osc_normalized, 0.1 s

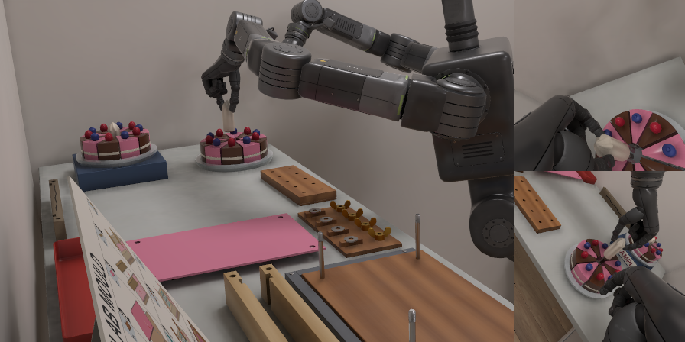R 518 -257 1013, 0 0 -100, 49 87 0, 51, tips 15 1 124, 15 91 125, 7 43 74, -10 40 66, -21 39 60. L 625 -80 1008, 0 0 -100, -87 49 0, 13, tips 15 -26 124, 16 -65 125, 6 -45 63, -10 -42 56, -22 -42 51. Base. Camera -24 1548 1337, 32 -90 -28, -95 -32 -7

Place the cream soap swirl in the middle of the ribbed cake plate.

[0.002, 0.000, -0.001, 0.000, 0.000, 0.000, -0.06, 0.000, 0.000, 0.000, 0.000, 0.000, 0.000, 0.000, 0.000, 0.000, 0.000, 0.000, 0.000, 0.000, 0.000, 0.000, -0.004, -0.005, -0.017, 0.000, 0.000, 0.000, 1.00, 0.000, 0.000, 0.000, 0.000, 0.000, 0.000, 0.000, 0.000, 0.000, 0.000, 0.000, 0.000, 0.000, 0.000, 0.000, 0.000, 0.000, 0.000]
